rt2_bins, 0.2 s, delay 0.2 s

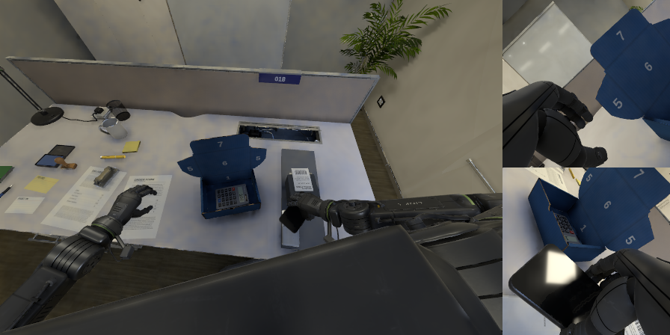R 276 -231 873, 11 4 -99, 81 57 11, 68, tips 12 3 105, 18 83 106, 4 83 105, -10 83 103, -23 80 90. L 395 243 961, 47 -24 -85, -75 39 -53, 33, tips 13 -16 105, 17 -62 105, 4 -62 105, -10 -63 102, -23 -64 91. Base. Camera 120 -17 1459, 54 -13 -83, -23 -97 0

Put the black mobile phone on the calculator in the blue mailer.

0 144 149 127 132 125 99 88 129 128 128 128 128 128 128 128 128 128 130 128 128 128 128 128 128 128 128 128 128 151 128 128 128 128 128 128 128 128 128 128 128 128 128 128 128 128 128 128
